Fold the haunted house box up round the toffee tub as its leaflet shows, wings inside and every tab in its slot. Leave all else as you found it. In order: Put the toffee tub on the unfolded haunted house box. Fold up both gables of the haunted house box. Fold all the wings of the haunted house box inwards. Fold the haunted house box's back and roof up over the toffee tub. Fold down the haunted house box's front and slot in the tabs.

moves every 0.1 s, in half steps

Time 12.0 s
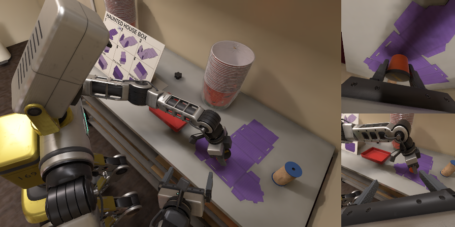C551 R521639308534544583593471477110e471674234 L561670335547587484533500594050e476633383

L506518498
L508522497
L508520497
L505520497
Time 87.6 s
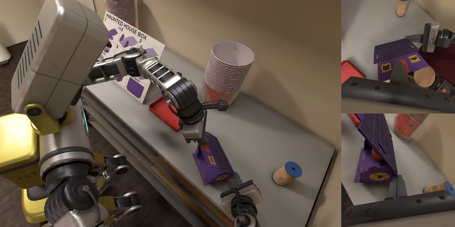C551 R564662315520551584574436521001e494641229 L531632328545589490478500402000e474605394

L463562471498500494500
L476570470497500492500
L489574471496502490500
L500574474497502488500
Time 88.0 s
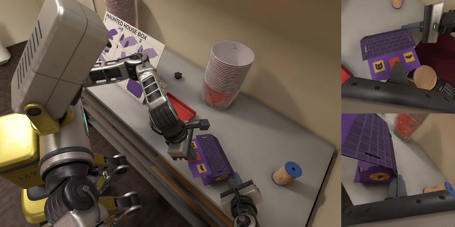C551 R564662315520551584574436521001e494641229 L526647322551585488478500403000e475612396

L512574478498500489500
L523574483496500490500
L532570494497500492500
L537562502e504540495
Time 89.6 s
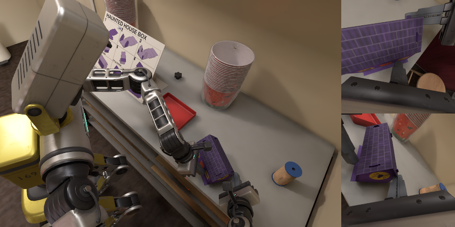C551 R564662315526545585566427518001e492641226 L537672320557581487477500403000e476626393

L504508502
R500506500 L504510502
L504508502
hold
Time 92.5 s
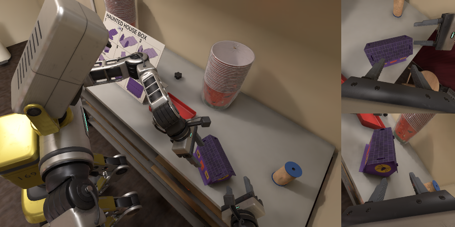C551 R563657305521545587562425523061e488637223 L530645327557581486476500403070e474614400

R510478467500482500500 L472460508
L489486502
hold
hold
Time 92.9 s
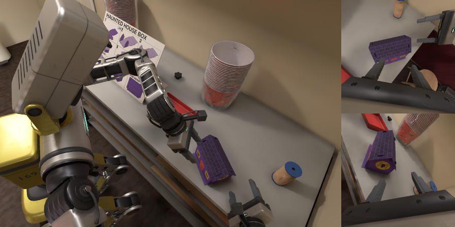C551 R564655302516545588561425526070e490637224 L528642327557581486476500403070e473611402

hold
hold
hold
hold
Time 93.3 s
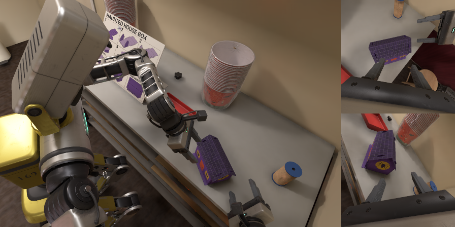C551 R564655302517545588561425526070e490637224 L528642327557581486476500403070e473611402

hold
hold
hold
hold
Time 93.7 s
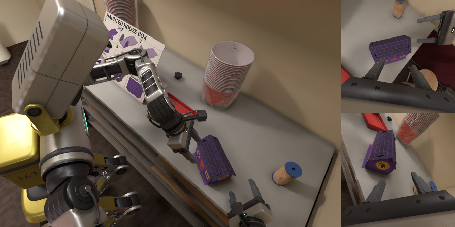C551 R564655302517545588561425526070e490637224 L528642327557581486476500403070e473611402

done
